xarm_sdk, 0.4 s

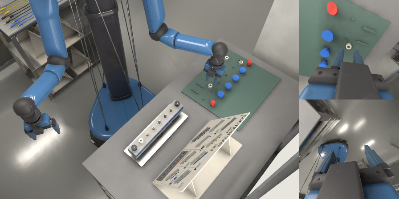R 445 -377 145, 0 0 -100, 0 -100 0, 94. L 343 460 70, 0 0 -100, -74 -67 1, 33. Base. Camera 1078 -38 1207, -53 12 -84, 27 96 -4
right.set_servo_cartesian([444.8, -377.1, 144.7, -179.9, -0.1, 0.0])
right.set_gripper_position(850)
left.set_servo_cartesian([342.8, 460.5, 69.5, 179.7, 0.0, -47.9])
left.set_gripper_position(296)
base.move(0.0, 0.0, 0.0)

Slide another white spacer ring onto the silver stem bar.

right.set_servo_cartesian([444.9, -377.4, 144.5, -179.9, -0.1, 0.0])
left.set_servo_cartesian([343.3, 461.0, 63.8, 179.9, 0.3, -47.9])
base.move(0.1, 0.0, 0.0)
